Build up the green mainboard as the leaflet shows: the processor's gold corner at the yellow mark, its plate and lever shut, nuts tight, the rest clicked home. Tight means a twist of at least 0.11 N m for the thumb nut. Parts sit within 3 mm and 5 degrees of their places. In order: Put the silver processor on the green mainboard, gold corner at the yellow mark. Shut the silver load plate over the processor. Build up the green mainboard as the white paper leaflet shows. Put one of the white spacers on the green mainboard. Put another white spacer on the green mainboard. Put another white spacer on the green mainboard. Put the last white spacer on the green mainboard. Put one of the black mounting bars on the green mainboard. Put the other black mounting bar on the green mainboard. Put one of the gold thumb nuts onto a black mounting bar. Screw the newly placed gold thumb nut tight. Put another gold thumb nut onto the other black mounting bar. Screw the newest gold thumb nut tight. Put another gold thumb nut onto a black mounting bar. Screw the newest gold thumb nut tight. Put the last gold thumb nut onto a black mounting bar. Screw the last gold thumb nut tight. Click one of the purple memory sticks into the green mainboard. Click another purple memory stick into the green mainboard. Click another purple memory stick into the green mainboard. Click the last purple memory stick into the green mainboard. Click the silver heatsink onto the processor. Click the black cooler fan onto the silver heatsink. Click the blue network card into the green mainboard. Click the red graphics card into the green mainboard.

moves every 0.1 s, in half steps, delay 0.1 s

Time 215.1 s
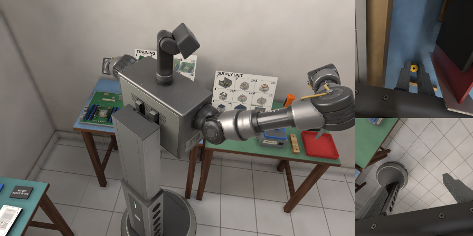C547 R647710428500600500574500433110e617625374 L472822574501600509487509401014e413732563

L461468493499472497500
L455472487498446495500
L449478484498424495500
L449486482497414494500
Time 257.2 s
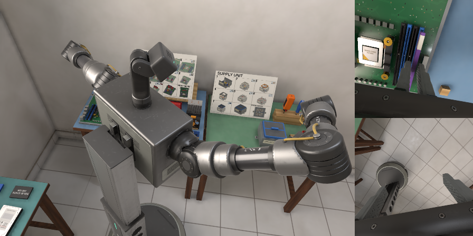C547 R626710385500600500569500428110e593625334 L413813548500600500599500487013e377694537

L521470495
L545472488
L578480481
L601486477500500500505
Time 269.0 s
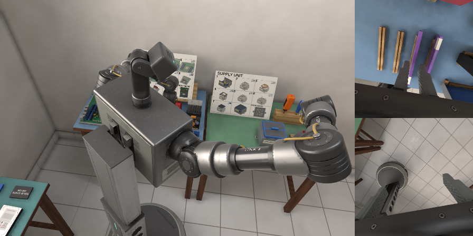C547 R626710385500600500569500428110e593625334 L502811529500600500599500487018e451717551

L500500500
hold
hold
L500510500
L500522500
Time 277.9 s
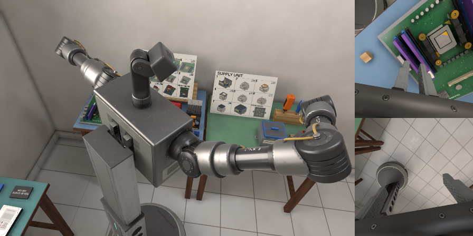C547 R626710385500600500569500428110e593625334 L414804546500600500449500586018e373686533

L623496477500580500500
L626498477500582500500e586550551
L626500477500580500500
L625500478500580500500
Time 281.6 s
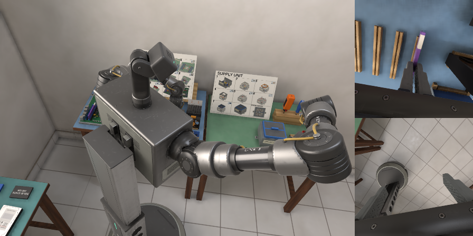C547 R626710385500600500569500428110e593625334 L512818527500600500599500489006e463718548

hold
L498484499
L496468500
L482462504
L465462506
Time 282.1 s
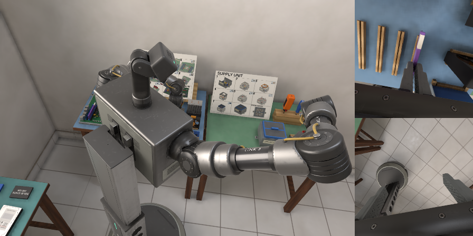C547 R626710385500600500569500428110e593625334 L511813527500600500599500489005e462716549

L433468512
L401474520
L383480524
L377484523
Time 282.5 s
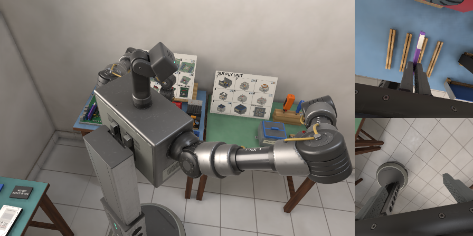C547 R627710385499600500569501428110e593625334 L494807530501600501599500489005e448711553

L377486523e377470505
L377486523499500502500e378466496
L375488522e374466485
L378488521
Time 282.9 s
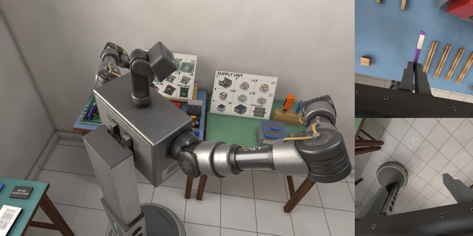C547 R626710385500600500569500428110e593625334 L467803535500600500599500489005e421705554

L377488523
L375490522
L375490522
L375490522
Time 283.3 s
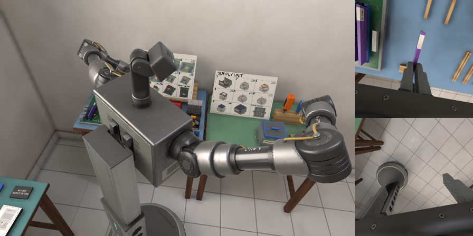C547 R626710385500600500569500428110e593625334 L440801540500600500599500489005e394697547

L376490524
L379490523
L377490523
L374490523e438462442
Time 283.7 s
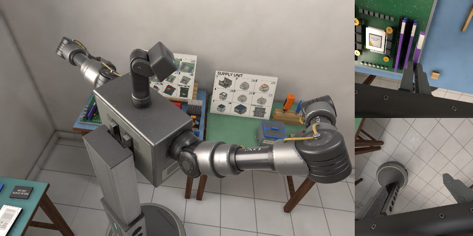C547 R626710385500600500569501428110e593625334 L413799545500600500599500489005e373687534

L376492524500502500500e450470446
L377494523
L379500522
L388508519
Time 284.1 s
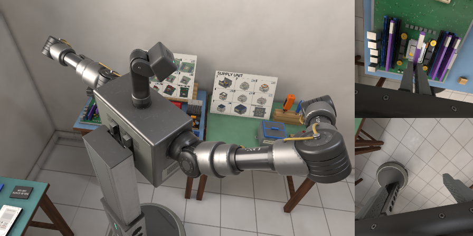C547 R626710385500600500569500428110e593625334 L385798550500600500599500488005e362679522

L414522517
L439534513
L464538508
L486534504
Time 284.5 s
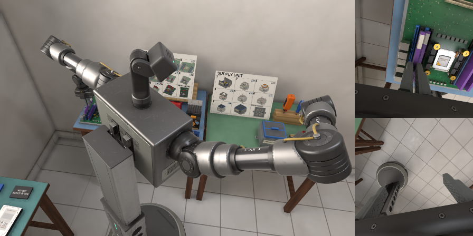C547 R626710385500600500569500428110e593625334 L368803553500600500599500488005e362679521

L497526501
L500516500
L501508498
L501506498
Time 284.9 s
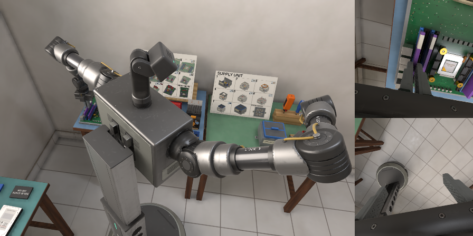C547 R626710385500600500569500428110e593625334 L367808554500600500599500488005e364682525

hold
hold
hold
L500500500
L500504500
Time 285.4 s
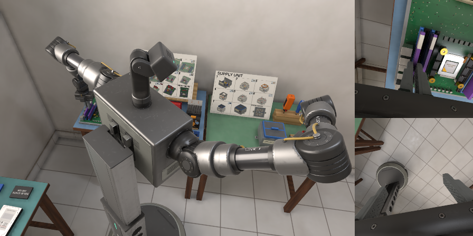C547 R626710385500600500569500428110e593625334 L367809553500600500599500488005e365683525

L500506500
L500506500
L500508500
L500508500
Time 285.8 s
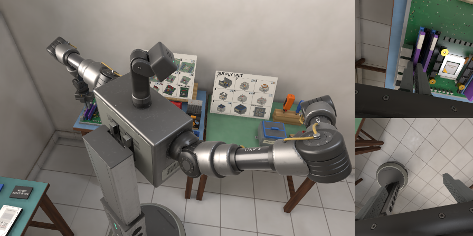C547 R626710385500600500569500428110e593625334 L367810554500600500599500488005e366684526

L501508498
L501508498
L500510500
L500512500
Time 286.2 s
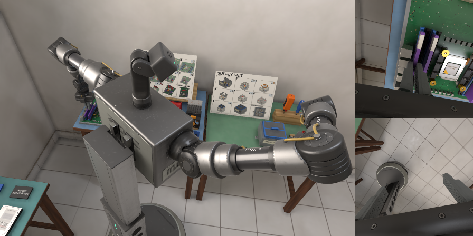C547 R626710385500600500569501428110e593625334 L367811554500600500599500488005e366684527

L500514500
L500516500
L500520500
L500522500
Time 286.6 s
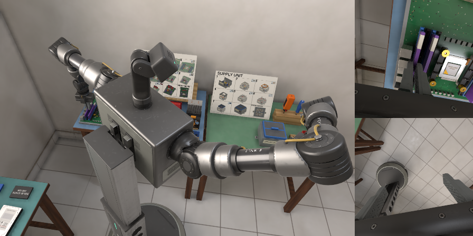C547 R627710385499600500569501428110e593625334 L367812553500600501599500488005e367685528

hold
L498514499
L498508499
L498502499
L498500499
